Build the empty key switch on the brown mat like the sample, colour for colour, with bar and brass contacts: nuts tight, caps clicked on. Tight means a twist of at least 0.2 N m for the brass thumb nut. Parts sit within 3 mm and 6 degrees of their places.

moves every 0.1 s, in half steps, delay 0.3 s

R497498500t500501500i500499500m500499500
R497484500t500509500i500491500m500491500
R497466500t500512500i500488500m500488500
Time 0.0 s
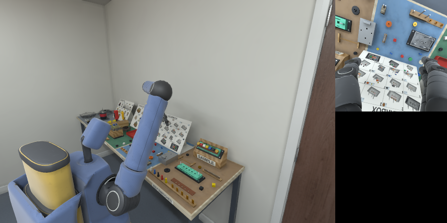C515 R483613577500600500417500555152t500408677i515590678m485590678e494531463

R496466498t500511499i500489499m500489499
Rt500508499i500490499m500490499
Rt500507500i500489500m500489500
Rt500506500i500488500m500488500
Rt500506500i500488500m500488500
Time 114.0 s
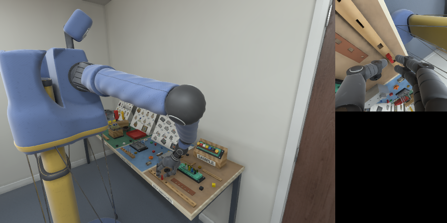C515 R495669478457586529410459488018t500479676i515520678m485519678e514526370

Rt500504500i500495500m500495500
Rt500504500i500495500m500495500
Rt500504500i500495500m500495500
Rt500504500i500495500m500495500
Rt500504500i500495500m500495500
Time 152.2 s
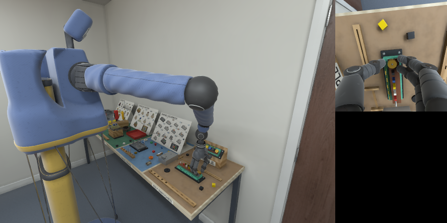C515 R555666481500600500416500446029t500474676i515525678m485526678e529521392

R496496480500502500500
R501498473t500501500
R497498471t500503500
R489498472t500505500
R479498476t500506499
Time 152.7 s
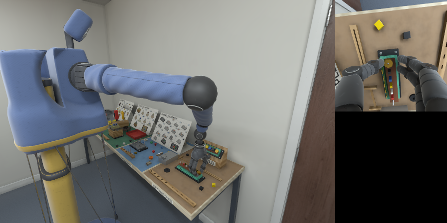C515 R553665478500600500415500447033t500470677i515526678m485526678e528521390

R473498484t500507499
R466498495t500508498
R464496507t500508498
R466494516
R467492520
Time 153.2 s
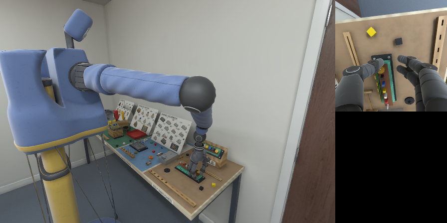C515 R550665472500600500415500448032t500471677i515526678m485526678e525521384

R492486515t500499500
R529474509t500497501
R544478520t500496501e515490524
R535500541t500494501
R521514543t500497500
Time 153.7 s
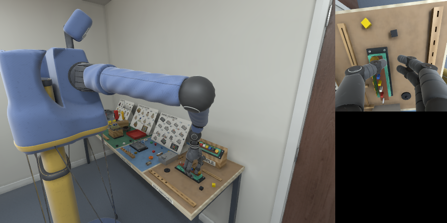C515 R545663475500600500415500447026t500477676i515526678m485526678e525521384

R507516518t500499500
R499510496
R496502483
R496496477
R501496473
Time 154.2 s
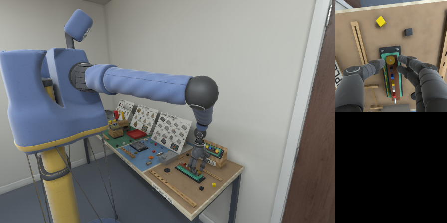C515 R553665482499600499415499447030t500473676i515526678m485526678e530521392

R498498473t500504499
R489498472
R479498476t500506499
R472498482
R465498493t500508499
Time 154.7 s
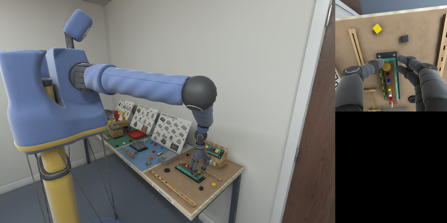C515 R553665476500600500415500447034t500469677i515526678m485526678e527521388

R463498506t500508498
R466496516
R467492520
R490486513t500498501
R526474509t500497501
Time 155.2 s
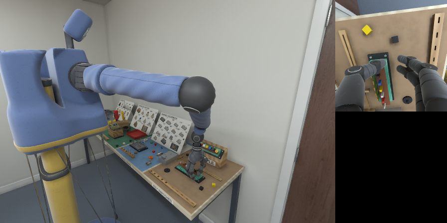C515 R547665472500600500415500448026t500477676i515526678m485526678e524521383

R544478520t500496501
R536498543t500495501e528502548
R520514541e526506546
R508516519e514504525
R499510496
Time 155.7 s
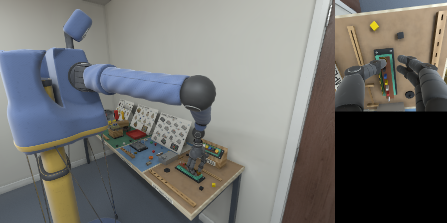C515 R551662478500600500415500447028t500475676i515526678m485526678e526520386

R496502483
R496498477
R501496473
R497498471
R489498472t500505499
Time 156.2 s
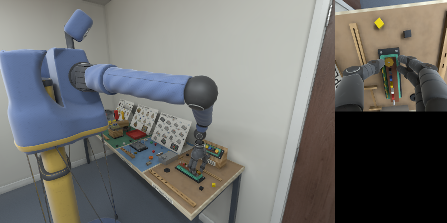C515 R553665480500600500415500447033t500471677i515526678m485526678e529521391

R480496477t500506499
R472496482t500507499
R466496495t500508498
R464496507t500509498
R465496514t500505499
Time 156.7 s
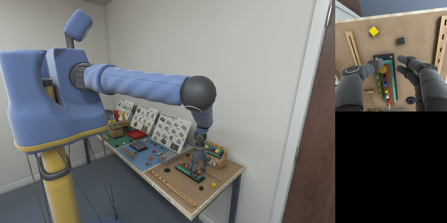C515 R552665473500600500415500447035t500468678i515526678m485526678e526521385

R463494521
R489484515
R528474511t500497500
R544478520
R535500541t500495501
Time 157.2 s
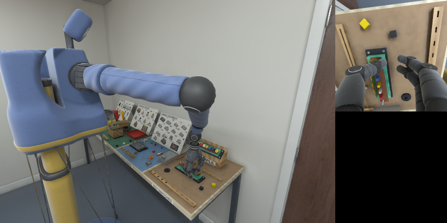C515 R544665474500600500415500447026t500477676i515526678m485526678e525521384

R518510543e526502546
R504504523
R498496507
hold
hold
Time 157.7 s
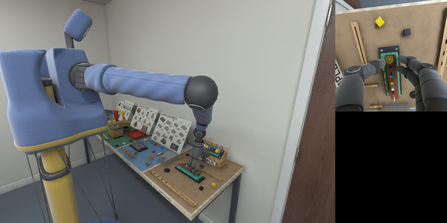C515 R552663482499600500415499447030t500473676i515526678m485526678e529521392

hold
R500506497
R502512493
R500508487
R496500480
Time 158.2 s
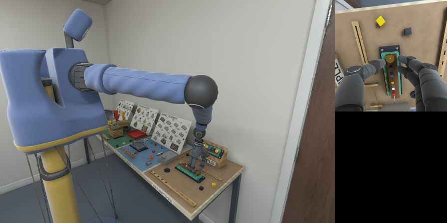C515 R552663482500600500415500447030t500473676i515526678m485526678e529520392

R498496476
R498496473
R492498472t500504499
R485498473t500505499
R475498480t500506499
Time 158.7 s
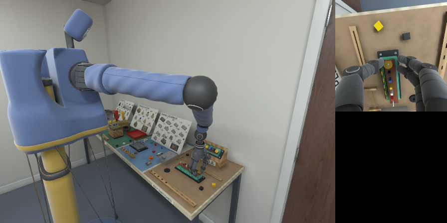C515 R553665478500600500415500447033t500470677i515526678m485526678e528521390

R468498488t500507499
R464496502t500508498
R466496513
R466494519
R477490517t500499500
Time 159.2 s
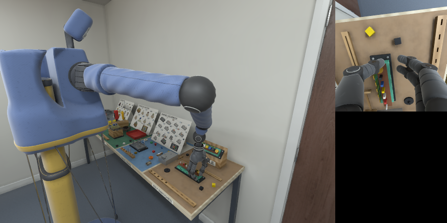C515 R549665472500600500415500448030t500473677i515526678m485526678e525521384

R510480512t500497501
R540472513t500496501
R542486530
R528508548t500495501e529504549
R513518534e521506537
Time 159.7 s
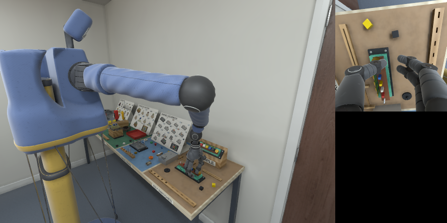C515 R547663475500600500415500447025t500478675i515526678m485526678e525521385

R502514506e505506509
R498504486e495502491
R495498478
R498496476
R501498473t500503500
